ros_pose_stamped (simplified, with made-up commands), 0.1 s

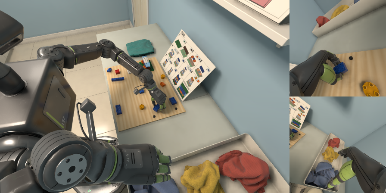R 371 -262 414, 0 0 -100, 100 0 0, 96, tips 15 -12 123, 21 106 124, 4 106 125, -13 107 122, -28 104 102. L 515 134 35, 0 0 -100, -64 77 0, 26, tips 15 -26 124, 24 -67 125, 7 -67 125, -10 -40 62, -21 -39 56. Base. Camera 377 -349 820, 7 59 -80, 99 -16 -3
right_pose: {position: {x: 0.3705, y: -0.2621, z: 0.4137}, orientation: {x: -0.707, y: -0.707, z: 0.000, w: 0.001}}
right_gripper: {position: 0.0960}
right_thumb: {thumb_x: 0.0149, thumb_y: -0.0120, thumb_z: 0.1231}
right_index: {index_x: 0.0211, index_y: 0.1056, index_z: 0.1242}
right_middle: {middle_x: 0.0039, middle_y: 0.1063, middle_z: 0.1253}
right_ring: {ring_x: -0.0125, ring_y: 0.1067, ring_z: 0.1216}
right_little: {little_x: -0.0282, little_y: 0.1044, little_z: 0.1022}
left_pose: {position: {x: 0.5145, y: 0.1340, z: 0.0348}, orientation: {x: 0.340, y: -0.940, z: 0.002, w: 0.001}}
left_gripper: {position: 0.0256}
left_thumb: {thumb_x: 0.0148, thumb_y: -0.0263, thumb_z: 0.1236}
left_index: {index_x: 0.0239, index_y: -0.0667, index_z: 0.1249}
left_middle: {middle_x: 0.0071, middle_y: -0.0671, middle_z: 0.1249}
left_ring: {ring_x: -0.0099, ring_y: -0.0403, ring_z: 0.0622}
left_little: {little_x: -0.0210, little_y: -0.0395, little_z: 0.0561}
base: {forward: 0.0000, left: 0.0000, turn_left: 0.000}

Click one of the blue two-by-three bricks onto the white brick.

right_pose: {position: {x: 0.3705, y: -0.2624, z: 0.4137}, orientation: {x: -0.707, y: -0.707, z: 0.000, w: 0.001}}
left_pose: {position: {x: 0.5146, y: 0.1477, z: 0.0563}, orientation: {x: 0.361, y: -0.933, z: 0.002, w: 0.001}}
left_gripper: {position: 0.0112}
left_thumb: {thumb_x: 0.0179, thumb_y: -0.0558, thumb_z: 0.1123}
left_index: {index_x: 0.0216, index_y: -0.0507, index_z: 0.1199}
left_middle: {middle_x: 0.0061, middle_y: -0.0521, middle_z: 0.1193}
left_ring: {ring_x: -0.0100, ring_y: -0.0403, ring_z: 0.0601}
left_little: {little_x: -0.0205, little_y: -0.0400, little_z: 0.0542}
base: {forward: 0.0000, left: -0.0001, turn_left: 0.000}
